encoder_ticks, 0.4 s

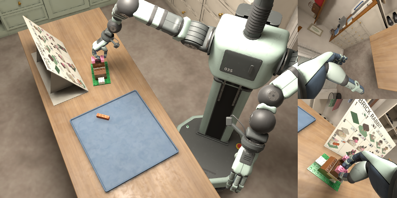R joints 148 59 -94 98 -51 12 -17, 114 -677 134, 2 8 -100, 53 -85 -5, 18, tips 12 22 105, 19 51 106, 6 53 105, -8 36 47. L joints 152 4 31 94 32 -22 -2, 571 91 390, 0 0 -100, -100 0 0, 81, tips 13 10 103, 18 -89 104, 3 -89 105, -11 -90 102. Torso joints 794. Base. Camera 996 -12 1280, -53 -23 -82, -41 91 0
3735,2714,984,3166,1464,2180,1850,18,12,22,105,19,51,106,6,53,105,-8,36,47,3774,2097,2405,3114,2417,1802,2020,81,13,10,103,18,-89,104,3,-89,105,-11,-90,102,794,0,0,2048

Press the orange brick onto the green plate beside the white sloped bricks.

3736,2680,954,3180,1440,2161,1861,29,12,18,105,19,61,106,5,60,105,-8,34,54,3774,2097,2405,3114,2417,1802,2020,81,13,10,103,18,-89,104,3,-89,105,-11,-90,102,795,0,0,2048
